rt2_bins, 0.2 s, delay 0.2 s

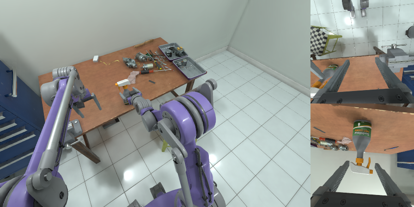R 605 -203 188, 93 0 -37, 0 100 0, 80. L 528 32 242, 0 0 -100, 0 100 0, 80. Camera 22 -40 817, 51 -33 -79, -54 -84 0

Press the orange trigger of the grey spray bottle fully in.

0 128 128 128 128 126 128 0 128 128 128 128 128 128 0
